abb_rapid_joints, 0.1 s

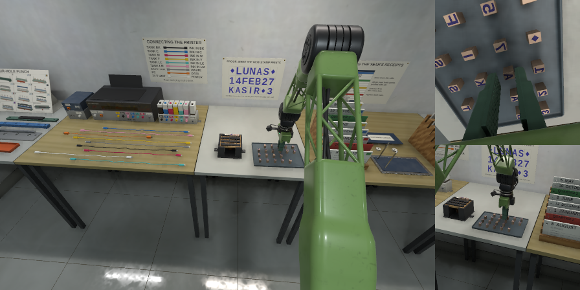R joints 6 52 95 0 33 -96, 920 -86 31, 0 0 -100, 100 1 0, 21. Torso joints 643. Base. Camera 24 201 794, 76 5 -64, 7 -100 0
MoveAbsJ [5.7,52.1,94.5,-0.3,33.3,-96.1], vmax, fine, tool0;
g_MoveTo 20.9;
Set_torso [643.3];
Set_base [0.0,0.0,0.0];

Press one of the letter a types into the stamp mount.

MoveAbsJ [5.7,53.2,94.6,-0.4,32.1,-96.1], vmax, fine, tool0;
g_MoveTo 24.8;
